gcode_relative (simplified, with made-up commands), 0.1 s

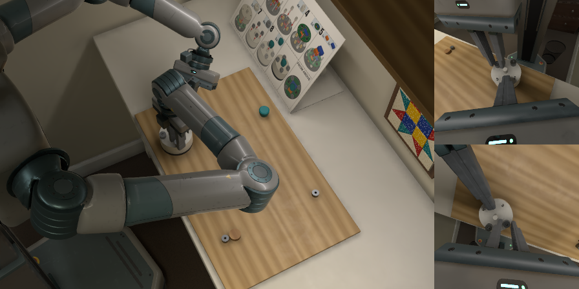R 456 -45 72, -1 -1 -100, 4 -100 1, 25. L 507 6 73, -64 -31 -70, -43 90 0, 0. Base. Camera 34 -846 1534, 30 42 -86, 79 -61 -2

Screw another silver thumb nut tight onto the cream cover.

T1 G91 G1 X0.0 Y0.0 Z0.0 A0.2 B0.0 C11.5 S24.8
